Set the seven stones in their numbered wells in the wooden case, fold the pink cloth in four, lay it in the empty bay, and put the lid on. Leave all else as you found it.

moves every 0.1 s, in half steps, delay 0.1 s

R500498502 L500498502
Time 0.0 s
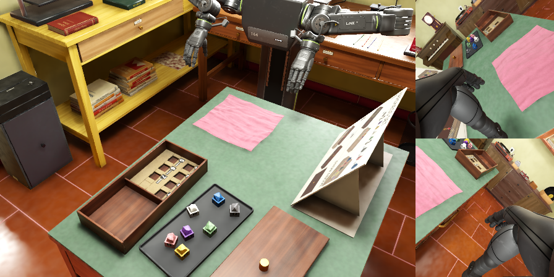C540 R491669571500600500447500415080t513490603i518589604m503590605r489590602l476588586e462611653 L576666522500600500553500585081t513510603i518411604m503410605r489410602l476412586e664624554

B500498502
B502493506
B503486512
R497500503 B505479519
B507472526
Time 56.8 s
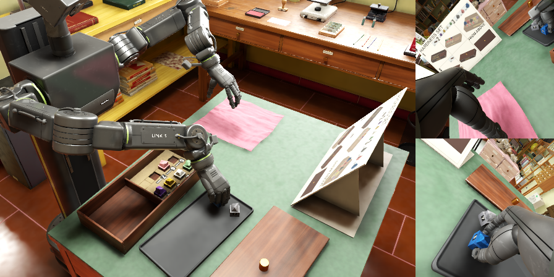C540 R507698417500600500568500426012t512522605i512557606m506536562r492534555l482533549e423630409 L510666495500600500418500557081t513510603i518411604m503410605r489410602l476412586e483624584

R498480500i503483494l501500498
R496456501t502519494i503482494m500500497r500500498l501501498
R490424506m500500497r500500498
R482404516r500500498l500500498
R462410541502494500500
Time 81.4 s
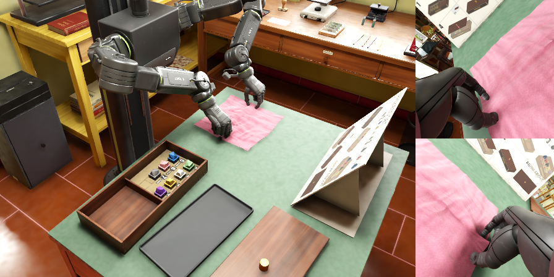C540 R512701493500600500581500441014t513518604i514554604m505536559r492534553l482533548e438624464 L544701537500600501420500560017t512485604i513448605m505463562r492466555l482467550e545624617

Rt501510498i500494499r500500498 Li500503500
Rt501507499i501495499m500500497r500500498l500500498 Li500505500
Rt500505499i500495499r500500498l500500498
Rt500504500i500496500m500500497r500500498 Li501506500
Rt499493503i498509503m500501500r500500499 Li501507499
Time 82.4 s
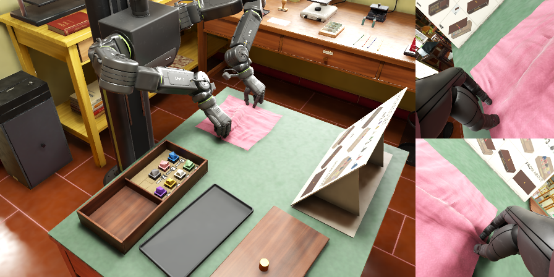C540 R512700493501600500580499441003t513528605i513552606m505536562r492533555l482533550e438624464 L544701537500600500420500559013t512486604i514458605m505463562r492466556l482467550e545624617

Rt500507499 Lt501488498i502510496m500500497r500500497l500500498
Rt500507499 Lt501485498i502513495
Rt500505500i501496499 Lt501485497i502510495l501500498
Rt500504500 Lt500500501i499495502m500500502r500500502l500500502
Rt500505500 Lt500498500i499497501l500500502
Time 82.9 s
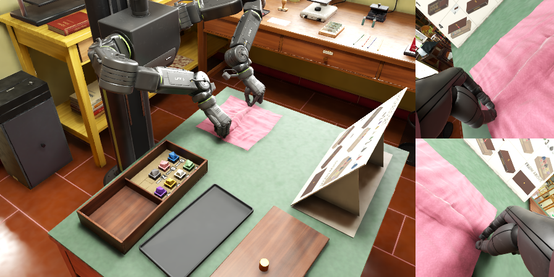C540 R512700493501600499580499441000t513535605i513550607m505536563r492534556l482533550e438624464 L544701537500600501420500560000t513477603i516469601m505463559r492466553l482467548e545624617

R498508502t500505499i501491498 Lt501493499i500502499m500501500r500499500l500499500
Rt500507497i502487496m500500498r500500499l500500499 Lt501489498i501507497m500500497r500500497l501500498
Rt501514495i503480494m500500497r500500497l500500498 Lm500500497l501500498
Rt501516495i503479493l501500498 Lm500500497r500500498l500500498
Rm500500497l501500498 Lt501489497m500500497r500500498l500500498
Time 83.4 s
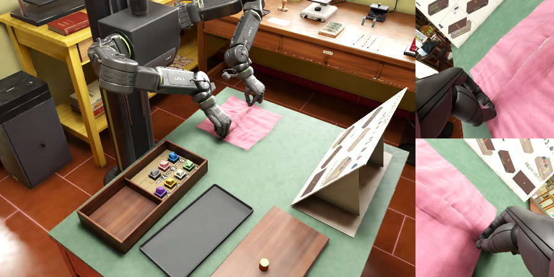C540 R512700493501600499580499441000t513536605i514548607m505536560r492534553l482533548e438624464 L544701537500600501420500560000t512476604i516469601m505463558r492466552l483467547e545624617

Ri503481493m500500497r500500498l501500498 L500504500r500500498
R498506502t501516494i499483493r500500498 Lm500500497r500500498l500500498
Rm500500497r500500498l500500498 Lr500500498
Rr500500498l500500498 Lm500500498r500500498l500499498
Rr500500498 Lm500499498r500499498
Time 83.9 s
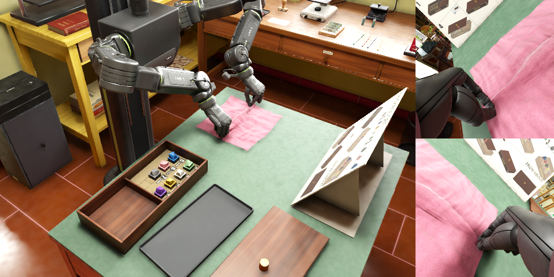C540 R512701493501600500581499441000t509536605i514545606m505537557r492533551l483533546e438624465 L544701537500600501420500560000t512475604i516468601m505463555r492466549l482467545e545624617

Rm500500498r500500498l500500498
Rm500500498r500501498l500501498 L502504500l500499499
Rm500500498 Lr499499499
Rm500500498 Ll500499499
Rr499501499l500501499
R496502499 L500502500r500499499
L500500500
R496500499r500501499
L500498500
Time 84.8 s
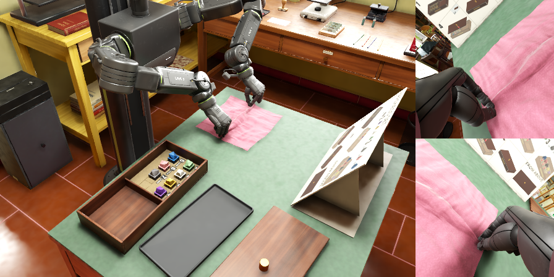C540 R512700493501600500581499441000t509535605i514545606m505537553r491535547l482535543e438624464 L544701537500600501420499560000t512475604i516468601m505462553r491464547l482465543e545624617

R498492502 L500492500
R500484502r500501500 L498482500
R499478504 L496474499
R501474504 L494470499
R499480504 L496478499
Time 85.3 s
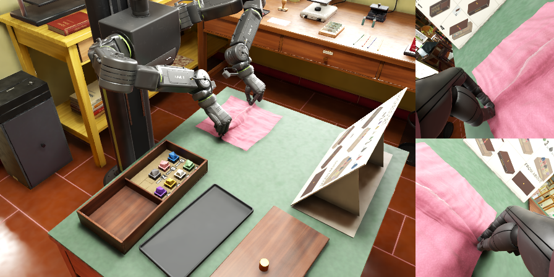C540 R512698493500600500580500441000t509535605i514543605m505537553r492536547l482535543e438623465 L544698537500600500420500560000t511474604i516468601m505462553r492464547l482465543e545623617

hold
L498494500
Li500502499
Lt502493498i500499500m500499499
Lt501499500i499494502m500500501r500500501
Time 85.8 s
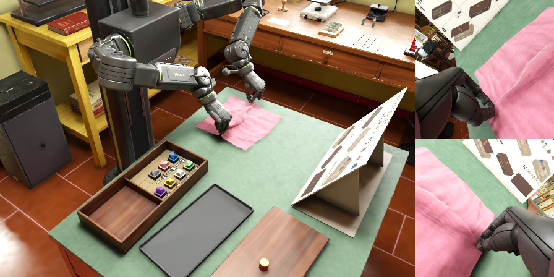C540 R512696493500600500581500441000t509535605i514543605m505537553r492536547l482535543e437622465 L543696536500600501420500560000t511474604i516467602m505462553r492464547l482465543e544622618

R501500504 L500498502t501501500i499494502l500501501
R504502509 L503496503t501507501i498484504m500501504l501502502
R505504513 L503494503498500500500t501514501i498473503m500500505r500501504l500501504
Lt500516501i498474501m500502507r500502507l500501504
Li499479499m500502504l500501503
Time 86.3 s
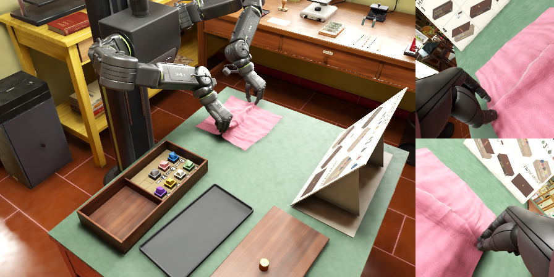C540 R513697494500600500580499441000t509535605i514543605m505537553r492536547l482535543e438622465 L544696537500600500420500560015t513482604i514446606m505463557r492465549l482466545e544622618

L500498502t500506500m500500504l500500501
Lr500500502l500500501
Ll501500501
hold
Ll500500501
Ll500500502
hold
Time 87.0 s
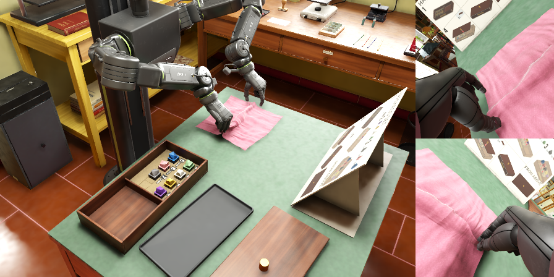C540 R513697495500600500581500441000t509535605i514543605m505537553r492536547l482535543e439622465 L544696537500600500420500560032t512491605i513430605m505463562r492466555l482467549e544622619

hold
L496510499
L494520499
L494528499
L496530499
L498522500
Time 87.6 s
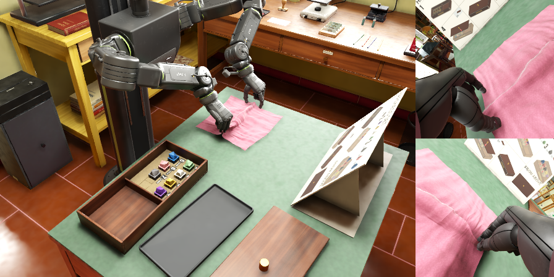C540 R513697495500600500581500441000t509535605i514543605m505537553r492536547l482535543e439622465 L544699536500600500420500559032t512491605i513430605m505463562r492466555l482467550e545623618

hold
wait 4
L498502502500498500500
hold
hold
L498504502500500500500t501501500
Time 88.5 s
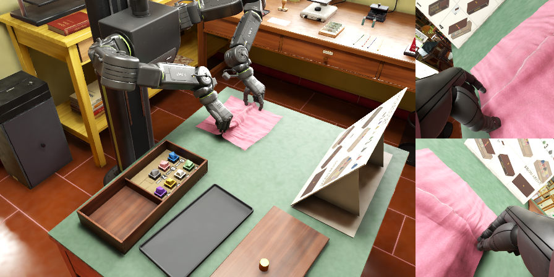C540 R513697495500600500581499441000t509535605i514543605m505537553r492536547l482535543e439622465 L544701536500600500419500559031t512490604i513430605m505463562r492466555l482467550e545625617

Lt501495500i500506500
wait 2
Li500505500
Li500505500
Lt500499500
Lt501500500
hold
L500502502i501505500
Li501502500
L500504502t501495500i501505500
Lt501490499i501509499m500500498r500500498l500500498
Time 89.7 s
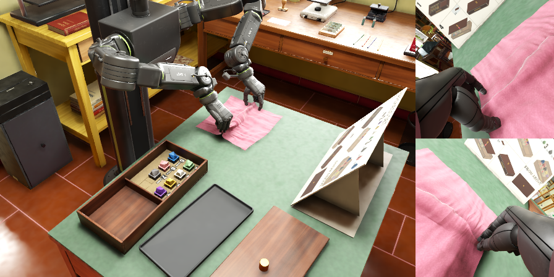C540 R513697495500600500581500441000t509535605i514543605m505537553r492536547l482535543e439622465 L544701536500600500419500559030t512491605i513433605m505463562r492466555l482467550e545625617

L498504502t501486498i501513498m500500497l501500498
Li501513498r500500497
Lt501488498i501511498m500500497l501500498
Lt501489499i501507499m500500497r500500498
Lt501489499i500505499r500500498l500500498
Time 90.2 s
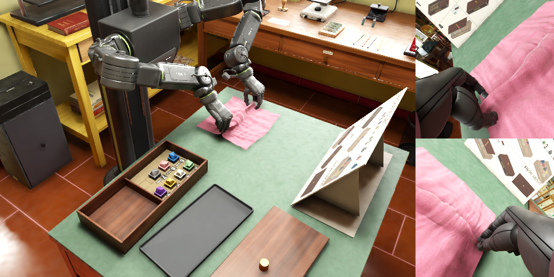C540 R513697495500600500581499441000t509535605i514543605m505537553r492536547l482535543e439622465 L543701536500600500419500559012t513480603i514448603m506463558r492466552l483467547e545625617

Lt501490499i500504500m500500497r500500498l500500498
Lt501490498i500504499r500500498
Lt501491498i501504499m500500498r500500498l500500498
Lt500492498i500504499m500500498r500500498
Li500503500r500499498l500499498
